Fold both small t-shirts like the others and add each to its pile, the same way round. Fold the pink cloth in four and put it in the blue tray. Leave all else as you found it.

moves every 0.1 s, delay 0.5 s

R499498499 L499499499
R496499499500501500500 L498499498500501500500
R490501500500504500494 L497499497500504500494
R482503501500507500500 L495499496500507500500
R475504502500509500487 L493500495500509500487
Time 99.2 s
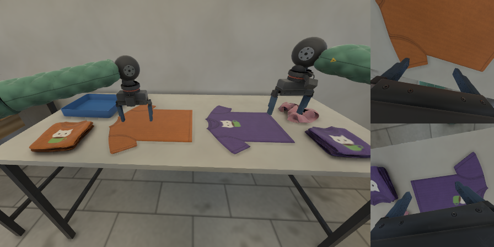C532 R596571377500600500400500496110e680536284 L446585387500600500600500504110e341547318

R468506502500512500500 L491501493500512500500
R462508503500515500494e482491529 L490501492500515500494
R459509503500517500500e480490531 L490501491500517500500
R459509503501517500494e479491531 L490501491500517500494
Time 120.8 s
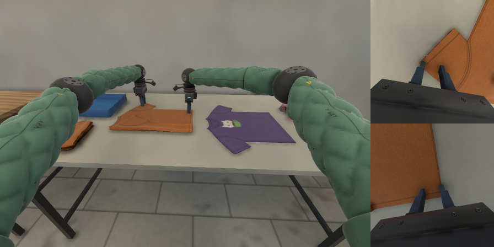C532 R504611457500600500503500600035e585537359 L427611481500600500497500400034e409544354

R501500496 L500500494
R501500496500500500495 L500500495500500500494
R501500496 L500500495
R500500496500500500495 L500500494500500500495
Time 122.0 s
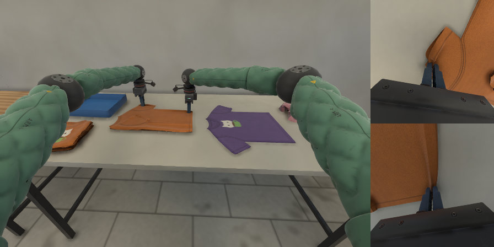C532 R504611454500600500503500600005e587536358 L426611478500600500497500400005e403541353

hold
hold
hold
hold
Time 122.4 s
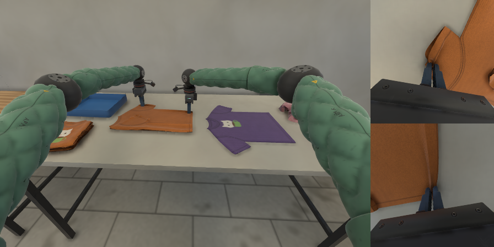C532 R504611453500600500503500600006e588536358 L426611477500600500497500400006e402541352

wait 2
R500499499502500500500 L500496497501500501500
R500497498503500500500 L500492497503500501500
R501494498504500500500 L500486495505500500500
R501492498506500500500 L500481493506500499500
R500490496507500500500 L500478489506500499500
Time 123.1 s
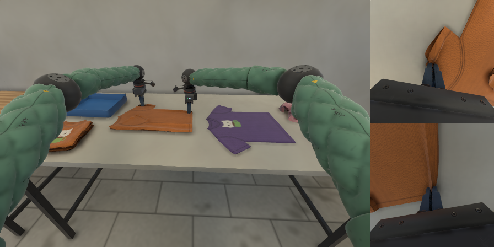C532 R504611453500600500503500600004e588536358 L426611477501600500497500400003e402541352

R500489495507500500500 L500477485507500500500e484487492
R500490494507500499500 L500478482507500500500e482484489
R501491494507500499500 L500480480506500500500
R501491494507500500500 L500483478506500500500
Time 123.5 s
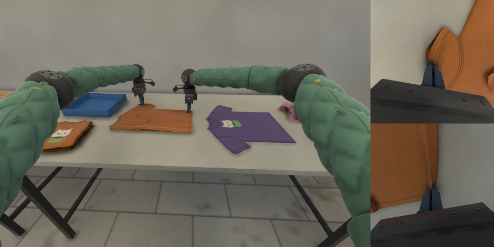C533 R504610452500600504503496600004e591534357 L426607476500600505497505400003e394535348

R501493493506500501500 L500486477506500499500
R500493492506500500500 L500487476506500499500
R501493493506500500500 L500488475506500500500e483491487
R501494493506500500500 L500490474505501500500e484491486
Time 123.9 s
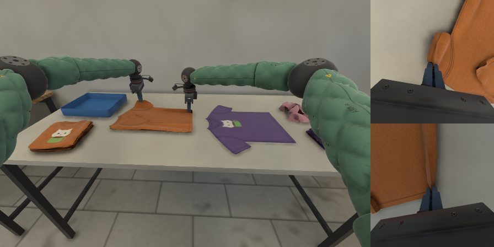C532 R504607451501599514503486599004e594530356 L426600471500599514497514401003e384527343

R501495492505500500500 L500491474505501500500
R500496492505500500500 L500493473505500500500
R500497493506500500500 L500495474505500500500
R501497492506500500500 L500497473505500499500e485498487
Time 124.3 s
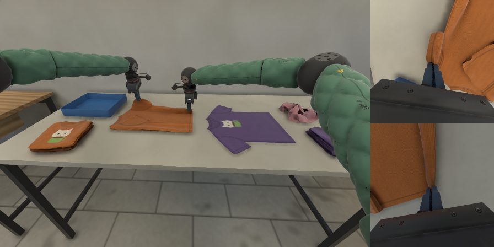C532 R504604448501597524503476597004e600526353 L426594460501597525498525403003e369517332

R501497492506500500500 L500498473505500499500
R501498492506500500500e499499500 L501499474506500500500
R501499492506500500500 L501501474506500500500
R501500492506500500500 L500505474506500500500e483511490
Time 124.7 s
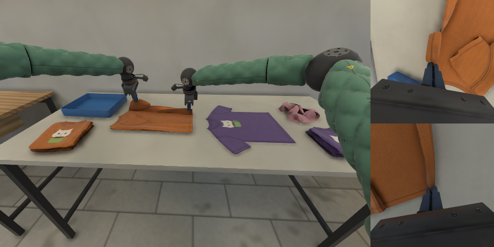C532 R504602446501595531503469595003e602524352 L426591451501595532497532405003e361514325

R501501493506500500500 L499506475506500500500e481519491
R501502494507500499500 L499509476506500500500e482519491
R501503493507500499500 L500512478507500500500e487515493
R501504494507500500500 L501514480508500500500e490511494
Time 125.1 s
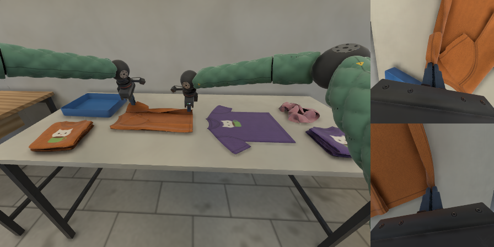C532 R504602443501591541503459591003e606520349 L426590438501591541497541409003e350510314

R501505495508500500500 L501516483508500500500
R501505496507500500500 L501515488506500500500
R500504497506500500500 L501515492505500500500
R500504498505500500500 L500511495505500500500
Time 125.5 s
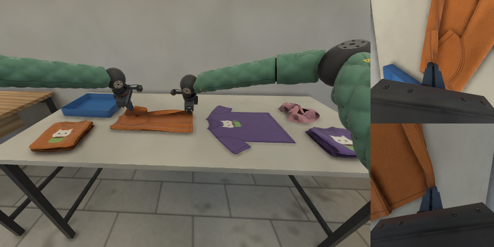C532 R504603440502587549502451587003e608519349 L425595428502587549497549413003e341516308

R501502499503500500500 L500508497504500500500
R501500499502500500500 L501503499
hold
hold
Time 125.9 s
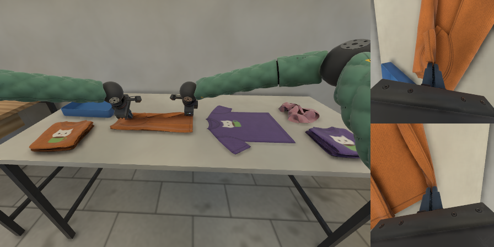C532 R504605439502582557502443582003e609519349 L425601422502582557497557418003e338519305

hold
hold
hold
R501497501500500500512 L501497501500500500512
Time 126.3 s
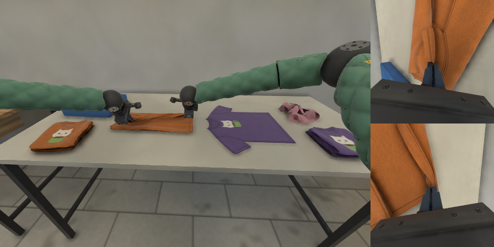C532 R504607438502579561502439579003e609520349 L425606421502579562498562421003e336522304

R501496503500500500525 L501495503500500500525
R501495503 L501495503
R501495502 L500495503
R501496499 L500496499
R501498494 L501497494e502500503
R501498488 L501497490
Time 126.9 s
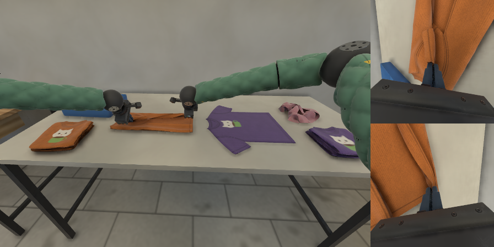C532 R504607439502579561502439579003e609520349 L425605421502579561498561421003e336522305

R501496484 L500496486
R500495481e500498499 L500494482
R500495479e500497499 L501493481
R501495483500502501500 L502493488499502500500
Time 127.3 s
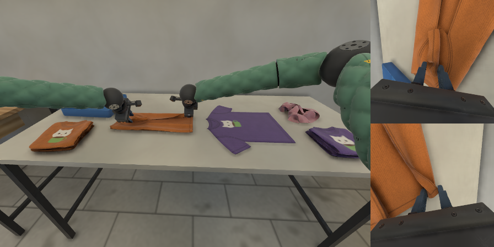C532 R504606439502579561502439579028e609519348 L425604422502579561498561421028e336522304

R502495490499505502503 L504493496498504501503
R502494491498507504500 L506491500497507502500
R501493488498509505506 L508489500497509502504
R502490485497512505500 L510486499496511503500e509489506
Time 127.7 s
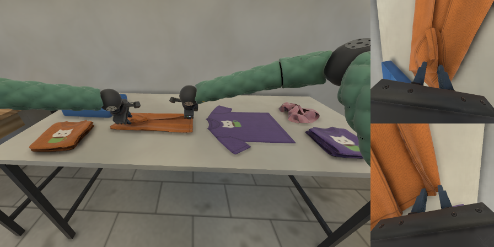C532 R504604432502579562502438579028e611517347 L425602416502579562498562421028e333521300

R502489483496514506503 L512485498495512504503
R502489483496515507500 L514485499495513504500
R502492484497515507503e497501502 L516488500494514503503
R501494486497515507500e496500502 L517492500494514503500
